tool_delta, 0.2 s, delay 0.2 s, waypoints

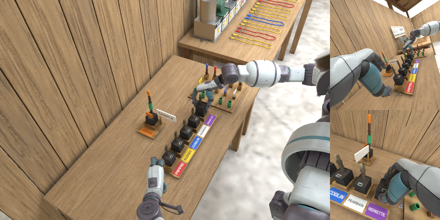R 124 1145 1059, -16 95 -29, -86 1 51, 44, tips 21 23 153, 29 88 154, 5 88 155. L -85 1028 564, 11 83 55, 15 54 -83, 68, tips 21 -14 153, 30 -102 155, 6 -102 155. Base. Camera 1242, -5 74 67, 100 7 0

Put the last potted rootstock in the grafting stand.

R492499523500500500485t502523495i500484496m501491497 L501500499500500500501t500500500m500500500 B500500500
